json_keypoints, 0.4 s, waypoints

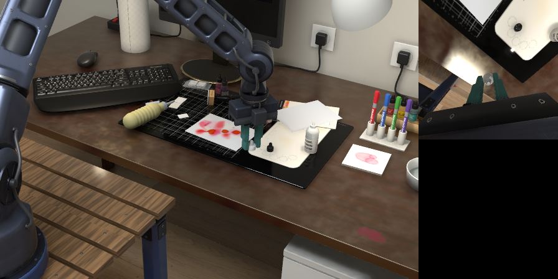R 357 547 855, 0 0 -100, 61 79 0, 22. Camera 916 -572 1658, -44 72 -54, 85 52 1
{"arm": {"points": [356.9, 547.4, 975.0, 344.4, 530.5, 855.0, 370.0, 563.8, 855.0]}}

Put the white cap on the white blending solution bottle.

{"arm": {"points": [383.7, 598.8, 995.0, 387.1, 589.4, 875.0, 380.8, 608.4, 875.0]}}
